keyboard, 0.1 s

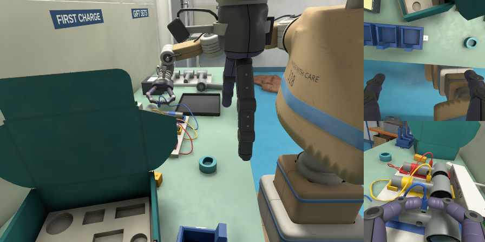R -107 328 777, -10 35 -93, -99 -16 4, 6, tips 0 -12 130, 0 11 132. L 69 146 276, 0 100 0, 4 0 100, 126, tips 0 75 146, 0 -74 147. Base. Camera 419, -2 47 88, 100 5 0

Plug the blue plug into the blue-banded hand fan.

R> s1 x6 L> s1
